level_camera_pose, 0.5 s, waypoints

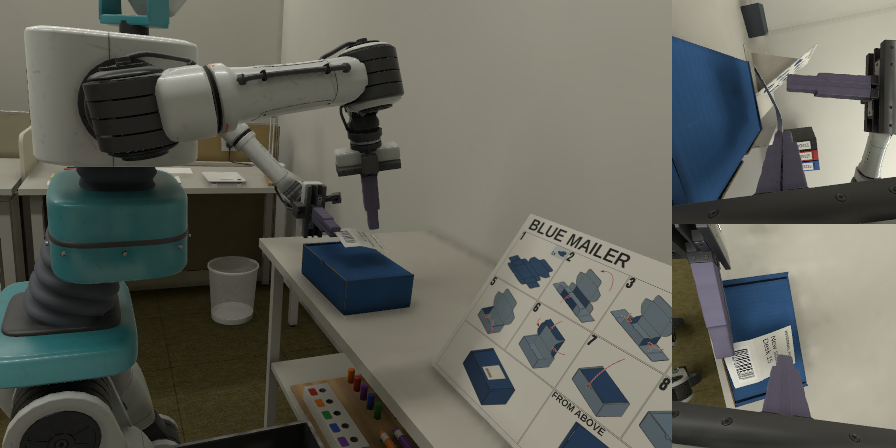R 102 283 1062, 19 97 12, 98 -20 9, 0. L 19 308 1067, 37 7 -93, 2 -100 -7, 0. Base. Camera 447, 2 27 96, 100 -8 0
R526571516519597512598480509000 L505577517537507407502400493000 B500500500

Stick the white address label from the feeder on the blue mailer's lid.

R531571520516598507590483540000
